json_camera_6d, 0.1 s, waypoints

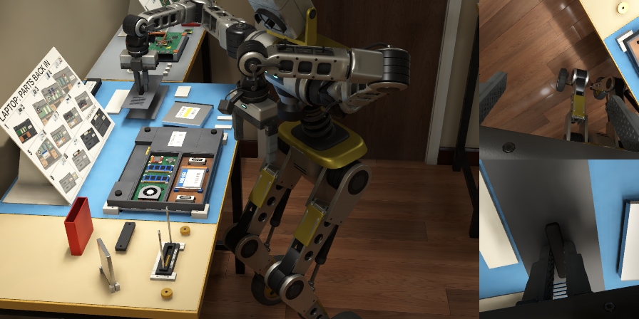R -310 -231 2136, 3 83 55, 99 5 -12, 13. L 32 -31 1467, 3 83 55, -57 -44 70, 110. Base. Camera 1054, -3 -83 -55
{"right": {"position": [-0.310, -0.231, 2.136], "rotation": [0.122, -0.550, 0.826, 0.992, 0.046, -0.116], "gripper": 0.013}, "left": {"position": [0.032, -0.031, 1.467], "rotation": [-0.820, 0.338, -0.462, -0.571, -0.435, 0.696], "gripper": 0.110}, "base": [0.000, 0.000, 0.000]}

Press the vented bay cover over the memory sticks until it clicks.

{"right": {"position": [-0.273, -0.204, 2.094], "rotation": [0.124, -0.553, 0.824, 0.992, 0.042, -0.121], "gripper": 0.000}, "left": {"position": [0.032, -0.030, 1.467], "rotation": [-0.820, 0.338, -0.462, -0.571, -0.435, 0.696], "gripper": 0.110}, "base": [0.000, 0.000, 0.000]}
